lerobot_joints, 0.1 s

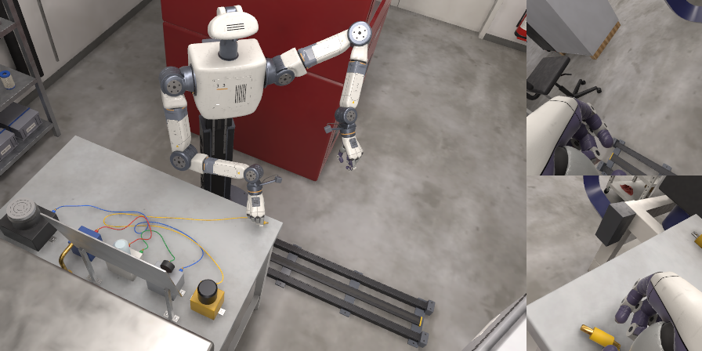R joints 18 1 -54 91 -17 -80 74, 482 68 25, 4 17 -98, 97 -26 0, 13, tips 17 27 106, 17 67 108, 7 43 74, -10 40 66, -22 40 59. L joints -4 120 -32 128 36 -25 96, 418 435 231, 2 -9 -100, -96 -27 0, 14, tips 18 -27 107, 17 -68 108, 7 -44 75, -10 -40 66, -22 -39 60. Torso joints 852. Base. Camera 1480 -372 1681, -58 24 -78, 27 96 9
{"right_j1.pos": 17.9, "right_j2.pos": 0.7, "right_j3.pos": -54.3, "right_j4.pos": 91.5, "right_j5.pos": -16.8, "right_j6.pos": -80.3, "right_j7.pos": 73.7, "right_grip.pos": 14, "right_thumb_x.pos": 17.3, "right_thumb_y.pos": 27.0, "right_thumb_z.pos": 106.2, "right_index_x.pos": 17.2, "right_index_y.pos": 67.3, "right_index_z.pos": 107.6, "right_middle_x.pos": 6.7, "right_middle_y.pos": 43.2, "right_middle_z.pos": 73.9, "right_ring_x.pos": -10.2, "right_ring_y.pos": 40.1, "right_ring_z.pos": 65.8, "right_little_x.pos": -21.7, "right_little_y.pos": 39.6, "right_little_z.pos": 59.0, "left_j1.pos": -3.9, "left_j2.pos": 119.9, "left_j3.pos": -31.9, "left_j4.pos": 128.0, "left_j5.pos": 36.4, "left_j6.pos": -24.6, "left_j7.pos": 96.2, "left_grip.pos": 15, "left_thumb_x.pos": 17.6, "left_thumb_y.pos": -26.7, "left_thumb_z.pos": 106.7, "left_index_x.pos": 17.1, "left_index_y.pos": -67.6, "left_index_z.pos": 108.1, "left_middle_x.pos": 6.6, "left_middle_y.pos": -43.9, "left_middle_z.pos": 74.5, "left_ring_x.pos": -10.1, "left_ring_y.pos": -40.0, "left_ring_z.pos": 65.8, "left_little_x.pos": -21.6, "left_little_y.pos": -38.8, "left_little_z.pos": 59.7, "t1.pos": 851.7, "forward.pos": 0.0, "left.pos": 0.0, "turn_left.pos": 0.0}

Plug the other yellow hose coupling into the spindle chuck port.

{"right_j1.pos": 17.3, "right_j2.pos": 0.1, "right_j3.pos": -54.6, "right_j4.pos": 87.0, "right_j5.pos": -18.1, "right_j6.pos": -76.0, "right_j7.pos": 75.5, "right_grip.pos": 14, "right_thumb_x.pos": 17.3, "right_thumb_y.pos": 26.1, "right_thumb_z.pos": 106.2, "right_index_x.pos": 16.8, "right_index_y.pos": 67.7, "right_index_z.pos": 107.6, "right_middle_x.pos": 6.7, "right_middle_y.pos": 43.2, "right_middle_z.pos": 74.1, "right_ring_x.pos": -10.2, "right_ring_y.pos": 40.2, "right_ring_z.pos": 65.4, "right_little_x.pos": -21.0, "right_little_y.pos": 39.7, "right_little_z.pos": 58.5, "left_j1.pos": -3.9, "left_j2.pos": 119.9, "left_j3.pos": -32.0, "left_j4.pos": 127.9, "left_j5.pos": 36.4, "left_j6.pos": -24.5, "left_j7.pos": 96.1, "left_grip.pos": 14, "left_thumb_x.pos": 17.7, "left_thumb_y.pos": -26.8, "left_thumb_z.pos": 106.7, "left_index_x.pos": 17.1, "left_index_y.pos": -68.3, "left_index_z.pos": 108.0, "left_middle_x.pos": 6.6, "left_middle_y.pos": -44.0, "left_middle_z.pos": 74.6, "left_ring_x.pos": -10.1, "left_ring_y.pos": -40.1, "left_ring_z.pos": 65.1, "left_little_x.pos": -21.1, "left_little_y.pos": -39.3, "left_little_z.pos": 59.3, "t1.pos": 851.8, "forward.pos": 0.0, "left.pos": 0.0, "turn_left.pos": 0.0}
